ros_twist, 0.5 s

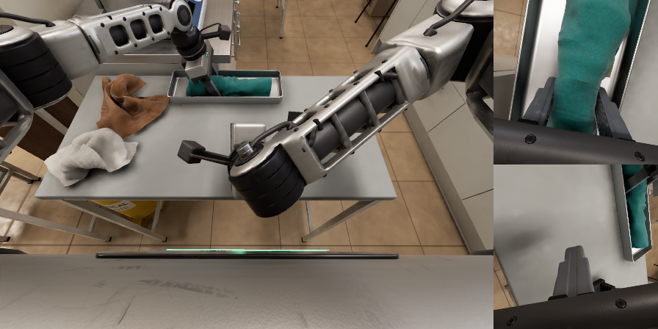R 323 17 900, 63 18 -75, 76 -1 64, 0. L 593 91 822, 7 -31 -95, -100 0 -7, 45. Base. Head 0 62. Camera 104 0 1252, 47 0 -88, 0 -100 0

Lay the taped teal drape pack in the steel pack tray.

right_twist: {linear: {x: 0.000, y: 0.000, z: 0.000}, angular: {x: 0.00, y: 0.00, z: 0.00}}
right_gripper: {position: 0.000}
left_twist: {linear: {x: 0.000, y: 0.000, z: 0.000}, angular: {x: 0.00, y: 0.00, z: 0.00}}
left_gripper: {position: 0.042}
cmd_vel: {linear: {x: 0.000, y: 0.000}, angular: {z: 0.000}}
head: {pan: 0.00, tilt: 0.00}
